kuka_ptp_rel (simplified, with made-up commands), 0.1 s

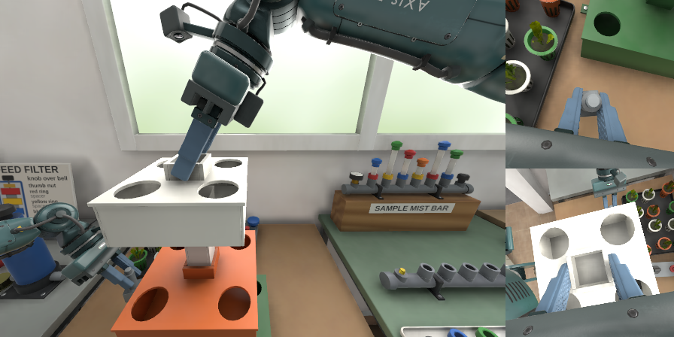R joints 131 16 -84 87 -44 77 -12, 346 82 431, 0 50 -86, 100 1 0, 47. L joints 90 74 -97 98 -57 71 -73, 438 298 101, 0 -57 -82, -100 -1 0, 20. Torso joints 263. Base. Head 0 20. Camera 122 0 502, 94 0 -34, 0 -100 0

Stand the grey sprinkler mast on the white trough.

R: PTP_REL {A1 -0.09, A2 -0.24, A3 0.11, A4 -0.39, A5 0.13, A6 0.52, A7 -0.50}
R: GRIP(68.3)
L: PTP_REL {A1 1.06, A2 0.34, A3 0.73, A4 1.09, A5 -0.04, A6 1.02, A7 1.60}
L: GRIP(0.0)
